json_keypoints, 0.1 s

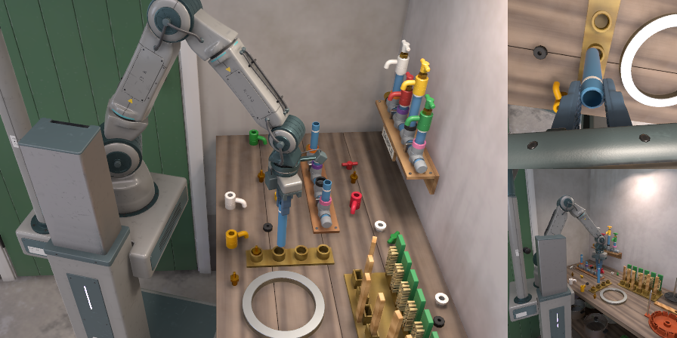R 81 -415 950, 0 -1 -100, -85 -52 1, 22. Base. Camera -893 -564 1898, 75 17 -64, 23 -97 1
{"arm": {"points": [81.3, -414.2, 1070.2, 98.7, -403.9, 950.0, 62.9, -425.7, 950.3]}, "base": [0.0, 0.0, 0.000]}

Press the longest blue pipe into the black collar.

{"arm": {"points": [121.4, -426.5, 1089.3, 129.8, -421.6, 969.2, 112.1, -432.5, 969.4]}}
